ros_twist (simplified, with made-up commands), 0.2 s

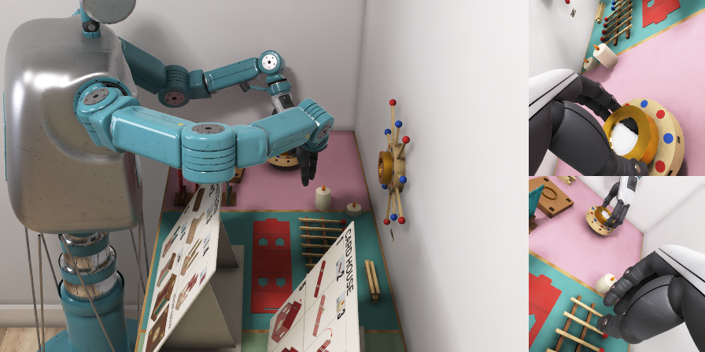R 491 -268 191, -1 0 -100, 45 89 0, 12, tips 15 33 125, 21 60 125, 4 60 125. L 566 97 68, -1 0 -100, -22 97 0, 62, tips 15 -9 124, 21 -86 125, 4 -85 126. Base. Camera -29 -1596 1067, 26 81 -52, 96 -30 1

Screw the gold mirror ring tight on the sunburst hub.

right_twist: {linear: {x: 0.000, y: 0.000, z: 0.000}, angular: {x: 0.00, y: 0.00, z: 0.00}}
right_gripper: {position: 0.012}
right_thumb: {thumb_x: 0.000, thumb_y: 0.000, thumb_z: 0.000}
right_index: {index_x: 0.000, index_y: 0.000, index_z: 0.000}
right_middle: {middle_x: 0.000, middle_y: 0.000, middle_z: 0.000}
left_twist: {linear: {x: 0.000, y: 0.000, z: 0.000}, angular: {x: 0.00, y: 0.00, z: 0.00}}
left_gripper: {position: 0.046}
left_thumb: {thumb_x: 0.000, thumb_y: 0.000, thumb_z: 0.000}
left_index: {index_x: 0.000, index_y: 0.000, index_z: 0.000}
left_middle: {middle_x: 0.000, middle_y: 0.000, middle_z: 0.000}
cmd_vel: {linear: {x: 0.004, y: 0.012}, angular: {z: 0.03}}
